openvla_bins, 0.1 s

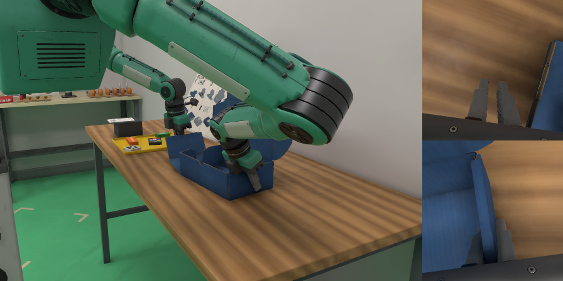R 121 124 1004, 38 79 48, 58 20 -79, 10. L -109 20 1303, 11 94 33, 58 21 -79, 12. Base. Camera 392, 0 -97 -25

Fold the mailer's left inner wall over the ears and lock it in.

128 125 127 128 128 128 31 130 130 125 128 128 128 84 128 128 128
